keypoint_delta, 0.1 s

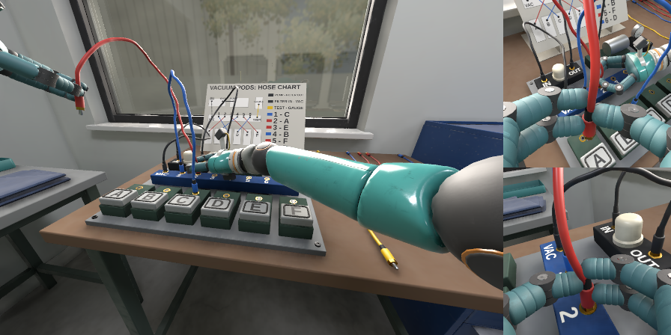R -163 181 450, -85 24 47, 50 6 86, 0, tips 0 -11 129, 12 3 129, -12 10 129. L -310 -4 339, 60 51 62, 71 1 -70, 2, tips 0 12 129, 12 -6 133, -12 -9 130. Base. Head 0 23. Camera 251, 0 39 92, 100 0 0

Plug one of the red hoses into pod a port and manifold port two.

R500506500503502503499501495t500516489i500487492m500487493 L499499501498500504504501497t500489493i500511492m500508495 B500500500
